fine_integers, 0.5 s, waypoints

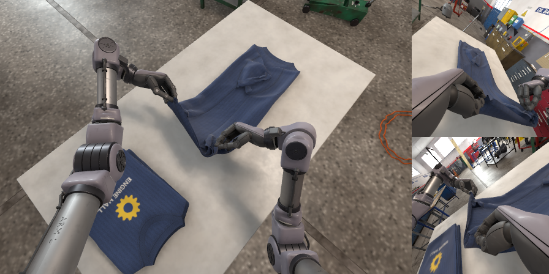R 398 -57 157, -42 81 -40, 90 32 -30, 0, tips 15 49 121, 21 57 126, 5 56 126, -11 50 122, -29 51 110. L 573 103 158, -75 -53 -40, -65 70 31, 0, tips 15 -51 119, 22 -60 126, 5 -57 126, -11 -51 122, -29 -52 110. Base. Camera 216 -2 717, 36 -2 -93, -4 -100 0
39754,-5685,15699,-13218,-15235,-4882,0,1546,4901,12056,2130,5693,12554,500,5629,12578,-1098,4979,12228,-2882,5069,10976,57281,10280,15832,9094,-17632,1771,0,1533,-5135,11937,2154,-5963,12589,500,-5666,12576,-1111,-5105,12191,-2907,-5190,10960,0,0,0

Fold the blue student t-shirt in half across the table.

39782,-5655,15705,-13227,-15234,-4883,0,2091,7773,10237,1935,3350,11445,500,4233,11876,-1103,4922,12205,-2918,5142,10974,57305,10275,15848,9095,-17639,1772,0,2069,-7674,10313,1957,-3483,11472,500,-4368,11877,-1124,-5053,12206,-2926,-5181,10961,903,-972,17
